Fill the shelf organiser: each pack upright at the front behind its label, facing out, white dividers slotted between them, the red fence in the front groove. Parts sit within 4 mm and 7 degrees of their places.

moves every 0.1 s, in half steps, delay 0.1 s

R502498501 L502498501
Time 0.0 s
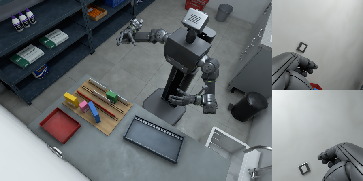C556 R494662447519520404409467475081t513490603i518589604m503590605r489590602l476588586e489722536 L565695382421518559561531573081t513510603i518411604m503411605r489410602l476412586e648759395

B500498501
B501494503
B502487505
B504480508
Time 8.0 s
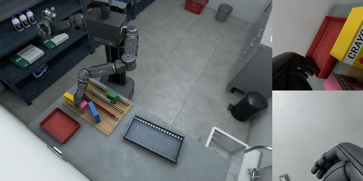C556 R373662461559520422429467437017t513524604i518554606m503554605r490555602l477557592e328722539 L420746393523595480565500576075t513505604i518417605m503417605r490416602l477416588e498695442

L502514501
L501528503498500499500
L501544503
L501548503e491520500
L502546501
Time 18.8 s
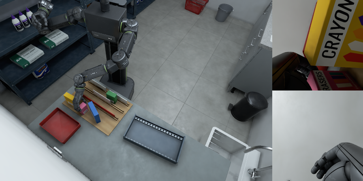C556 R373648461559520422429467437017t513524604i518554606m503554605r490555602l477557592e328708538 L418757389540587470561500579048t513492604i518431605m503431605r489431602l477434592e484694444

L502496501t500483498i499510499m500508499l500502500
L502492501
L504484502
L504472502
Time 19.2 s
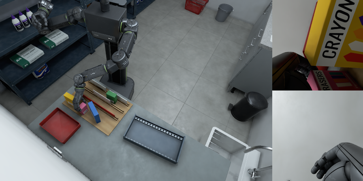C556 R373648461559520422429467437017t513524604i518554606m503554605r490555602l477557592e328708538 L418757389540587470561500579047t513491604i517431605m503432605r489431602l477435592e484694444

L504450502
L503430504e509458496
L505406507e512444495
L508392511e518438496
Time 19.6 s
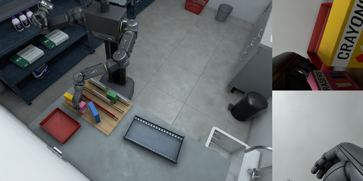C556 R373648461559520422429467437017t513524604i518554606m503554605r490555602l477557592e328708538 L418751389539587470561500579047t513491605i517432605m503432605r489432602l477436592e485690443

L512388516e517430498
L514400521e515428501
L518432526e514436503
L518464526e514456503
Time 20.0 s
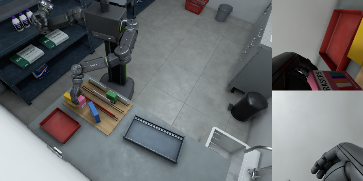C556 R373648461559520422429467437017t513524604i518554606m503554605r490555602l477557592e328708538 L420732392539587469561500579047t513491605i517432605m503432605r489432602l477436592e489676443

L516488520e511478501
Le502490501
hold
hold
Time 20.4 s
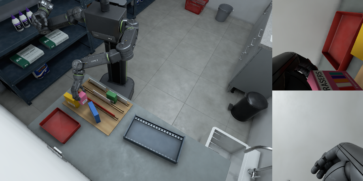C556 R373648461559520422429467437017t513524604i518554606m503554605r490555602l477557592e328708538 L422730394539587469561500579047t513491605i517432605m503432605r489432602l477436592e491673443

Lt499482498i500509499m501506499r500503499
hold
R504494502e500496500 L504494502e496498500
R504482502e500484500 L504480502e496486500
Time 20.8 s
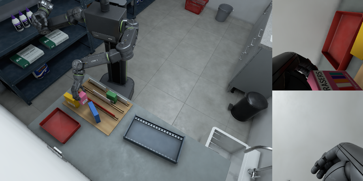C556 R373648461559520422429467437017t513524604i518554606m503554605r490555602l477557592e328708538 L422730394540587470561500579047t513491605i517432605m503432605r489432602l477436592e491673443

R504462502e499466497 L504462502e497470501
R503444504e499448493 L501444503e497456501
R504440505e499444493 L503440504e497452501
R505448503e500450496 L503446504e497454501
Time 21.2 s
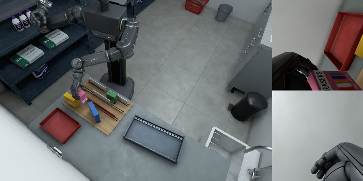C556 R373643461559520422429467437017t513524604i518554606m503554605r490555602l477557592e328703537 L422725394540587470561500579047t513491605i517432605m504432605r489432602l477436592e491669443

R504454502e501456498 L504454502e497458501
R504458502e503460499 L502458501e496460500
R504466502e503468506 L502466501e494462499
hold
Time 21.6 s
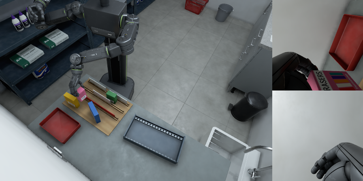C556 R373635461559520422429467437017t513524604i518554606m503554605r490555602l477557592e328695537 L422717394540587470561500579047t513491605i517432605m504432605r489432602l477436592e491661444

L504490502
hold
R502498501
hold
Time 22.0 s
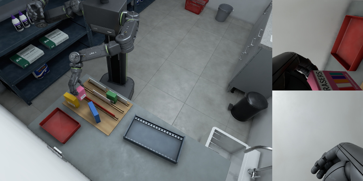C556 R373633461559520422429467437017t513524604i518554606m503554605r490555602l477557592e328692538 L422715394540587470561500579047t513491605i517432605m504432605r489432602l477436592e491658443

hold
hold
Lt498482497i500509499r500502500 B500503499
B501508498
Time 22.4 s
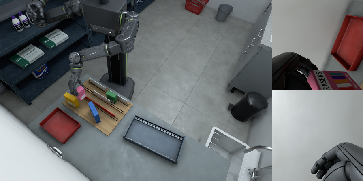C556 R373633461559520422429467437017t513524604i518554606m503554605r490555602l477557592e328692538 L422714394540587470561500579047t513491605i518432605m504432605r489432602l477436592e491658443

B501516497
L507498499500500500500 B502523496
B502530494
B503536492
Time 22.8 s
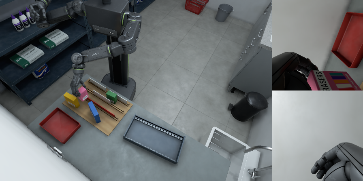C556 R378633460559520422429467438017t513524604i518554606m503554605r490555602l477557592e333692537 L426714392539587469562500579047t511491604i518432605m504432605r489431602l477436592e496658441

B503542491
L503498504t501482498i500508499m500506499 B504547490
B505553489
B505558488
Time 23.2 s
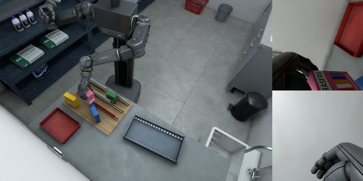C556 R392633455557520420427467440017t513524604i518554606m503554605r490555602l477557592e348692533 L438714386539586468564500577047t512491604i518432605m504432605r489431602l477436592e508658434

B505563487
B506566487
B506570486
B507573485
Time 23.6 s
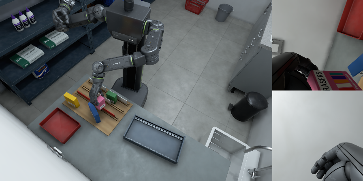C556 R413632447554520418425467443017t513524604i518554606m503554605r490555602l477557592e370692527 L457714377537587467567500575047t512491605i518432605m503432605r489431602l477436592e527658422

B507575484
B507576484
B506577484
B507578484
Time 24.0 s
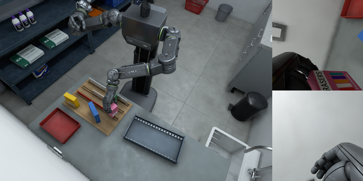C556 R436633436550520416422467446017t513524604i518554606m503554605r490555602l477557592e397692519 L477715364536587465570500572047t512491605i518432605m503432605r489431602l477436592e549658407

B507577484
B507576484
B507574484
B507572485
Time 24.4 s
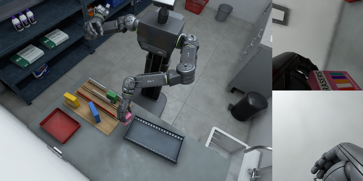C556 R460632425546520414420467450017t513524604i518554606m503554605r490555602l477557592e425692510 L498714351534587463573500568047t512491605i518432605m503432605r489431602l477436592e571658391

B506569486
B505566486
B505562487
B505558488
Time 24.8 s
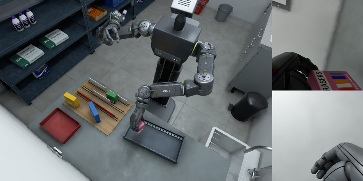C556 R481632414542520412418467453017t513524604i518554606m503554605r490555602l477557592e450692500 L515715339533587462576500565047t512491605i518432605m503432605r489431602l477436592e591658375

B505553489
B504547490
B503541492
Lt501482498 B503534493
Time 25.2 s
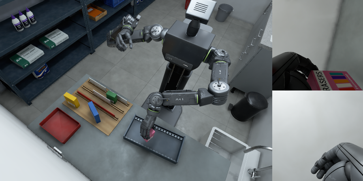C556 R497632405540521411417467456017t513524604i518554606m503554605r490555602l477557592e468692491 L528715328531587461578500563047t512491605i518432605m503432605r489431602l477436592e605658362

B503528494
B502521495
B501515497
B500508498
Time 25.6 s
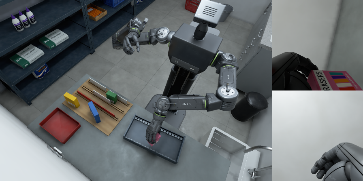C556 R504632400538521410416467457017t513524604i518554606m503554605r490555602l477557592e478692486 L535715323531587461579500562047t513491605i518432605m503432605r489431602l477436592e613658354

hold
hold
hold
hold
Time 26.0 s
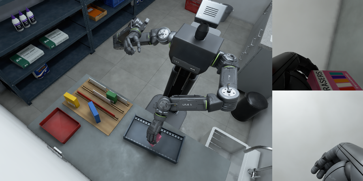C556 R505632400538520410416467457017t513524604i518554606m503554605r490555602l477557592e480692486 L535714323531587461579500562047t513491605i518432605m503432605r489431602l477436592e614658353

hold
hold
hold
hold
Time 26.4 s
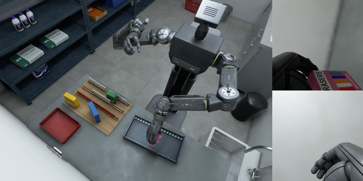C556 R505632400538520410416467457017t513524604i518554606m503554605r490555602l477557592e480692486 L535715323531587461579500562047t513491605i518432605m503432605r489431602l477436592e614658353

L504496502
L510492507500508500500
L518488512500516500500
L528486519500526500500
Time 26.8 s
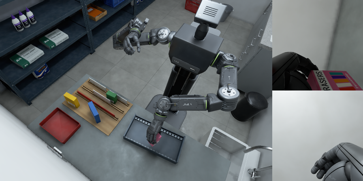C556 R504633400538520410416467457017t513524604i518554606m503554605r490555602l477557592e480692486 L535714323530586460580500560047t513491605i518432605m503432605r489431602l477436592e615658353

L536488526500532500500
L543490530500540500500
L547494534500544500500
L549496535502546501500
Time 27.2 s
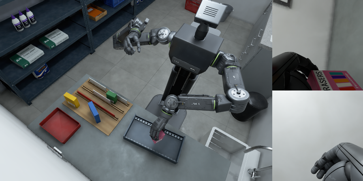C556 R505632400538520410416467457017t513524604i518554606m503554605r490555602l477557592e480692486 L541712327522586455590500544047t513491605i518432605m503432605r489431602l477436592e624656350

L549498535502546501500e583494490
L549500535502548501500e582492494
L548502537500548500500e579496497
L550504538500548500500
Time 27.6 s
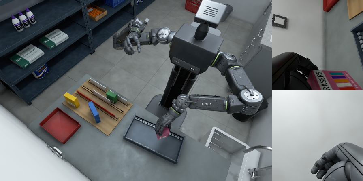C556 R505632400538520410416467457017t513524604i518554606m503554605r490555602l477557592e480692486 L548712333509586451598500519047t513491605i518432605m503432605r489431602l477436592e637655348

L548504537500548500500
L549508535500548500500
L550512533501546498500
L550516533501546498500
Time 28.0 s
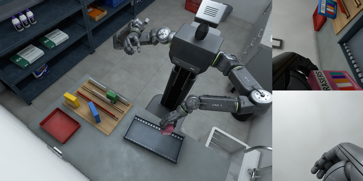C556 R505632400538520410416467457017t513524604i518554606m503554605r490555602l477557592e480692486 L555713338496586449600500492047t513491605i518432605m503432605r489431602l477436592e650656348

L548520533501546498500
L545528531502544501500
L540538528502540501500
L528548519502528501500
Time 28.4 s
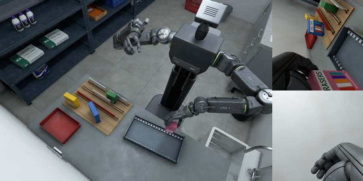C556 R505632400538520410416467457017t513524604i518554606m503554605r490555602l477557592e480692486 L562717343483586452594500467047t513491605i518432605m503432605r489431602l477436592e661657350

L518550514e507516499
L508538506
Lt499482497r501503500
hold
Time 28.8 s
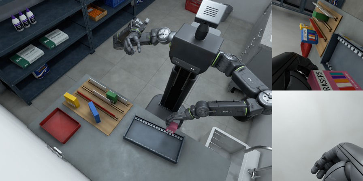C556 R505633400538520410416467457017t513524604i518554606m503554605r490555602l477557592e480692486 L564725345479587455591500458047t513491605i518432605m503432605r489432602l477436592e664659350

hold
hold
hold
L502504501
L502514501
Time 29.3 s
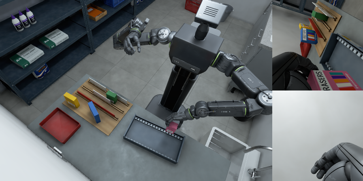C556 R505632400538520410416467457017t513524604i518554606m503554605r490555602l477557592e480692486 L565725345479587455591500458047t513491604i518432605m503432605r490432602l477436592e664660350

L504542502
L504568502
L504578502
L502570501
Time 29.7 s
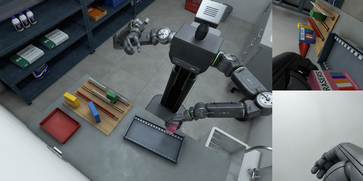C556 R505632400538520410416467457017t513524604i518554606m503554605r490555602l477557592e480692486 L565731345479587455591500458047t513491604i518432605m503432605r490432602l477436592e663663350

L501544503
L503522504
L503506504
hold
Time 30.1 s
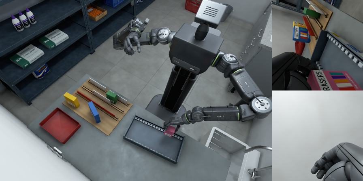C556 R505632400538520410416467457017t513524604i518554606m503554605r490555602l477557592e480692486 L565740345479587455591500458047t513491604i518432605m503432605r490432602l477436592e662670349

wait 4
L501498503
hold
hold
L500502500501502503500
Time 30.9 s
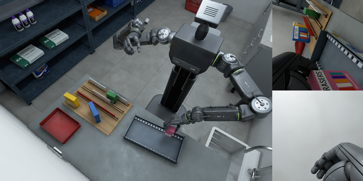C556 R505632400538520410416467457017t513524604i518554606m503554605r490555602l477557592e480692486 L565740345479587455591500458047t513491604i518432605m503432605r490432602l477436592e662670349

L500506500500504504500
L502510501500504504500
L502512501
L502518501
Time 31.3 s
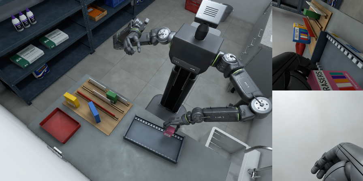C556 R505632400538520410416467457017t513524604i518554606m503554605r490555602l477557592e480692486 L564741345476586455590502456047t513491604i518432605m503432605r490432602l477436592e662671349

L502526501
L501538503
L501546503
L502550501
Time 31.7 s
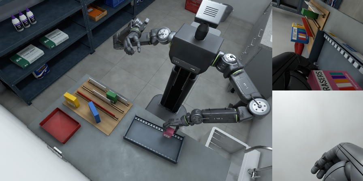C556 R505632400538520410416467457017t513524604i518554606m503554605r490555602l477557592e480692486 L564746345476586455590502456047t513491604i518432605m503432605r490432602l477436592e662674349

L503550504
L503540506
L506532510
L506524510
